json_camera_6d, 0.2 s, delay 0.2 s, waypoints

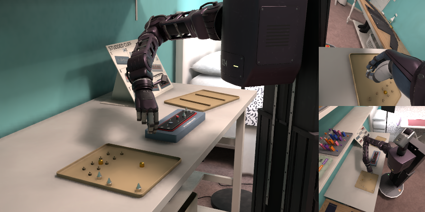R -25 69 1158, -1 96 27, 26 26 -93, 7, tips 12 30 104, 21 49 106, 5 50 104, -8 35 49, -18 35 44. Base. Camera 475, 0 -96 -27
{"arm": {"position": [-0.025, 0.069, 1.158], "rotation": [0.967, -0.062, 0.248, 0.255, 0.259, -0.931], "gripper": 0.007, "thumb": [0.012, 0.030, 0.104], "index": [0.021, 0.049, 0.106], "middle": [0.005, 0.050, 0.104], "ring": [-0.008, 0.035, 0.049], "little": [-0.018, 0.035, 0.044]}, "base": [0.000, 0.000, 0.000]}

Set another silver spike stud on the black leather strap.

{"arm": {"position": [0.004, 0.042, 1.251], "rotation": [0.976, -0.057, 0.211, 0.219, 0.271, -0.937], "gripper": 0.000, "thumb": [0.013, 0.036, 0.102], "index": [0.020, 0.044, 0.104], "middle": [0.005, 0.048, 0.104], "ring": [-0.008, 0.034, 0.049], "little": [-0.018, 0.034, 0.044]}, "base": [0.000, 0.000, 0.000]}
